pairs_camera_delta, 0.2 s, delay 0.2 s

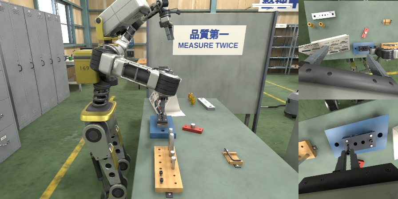R 75 56 1064, 0 95 30, 1 -30 95, 12. L 136 -386 1194, 28 94 21, -28 28 -92, 110. Base. Camera 509, 0 -95 -30

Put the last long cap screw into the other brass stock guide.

R: position x=+0 y=+10 z=+3 grip=-12 | L: position x=+0 y=+0 z=+0 | base forward=+0 left=+0 turn_left=+0.0
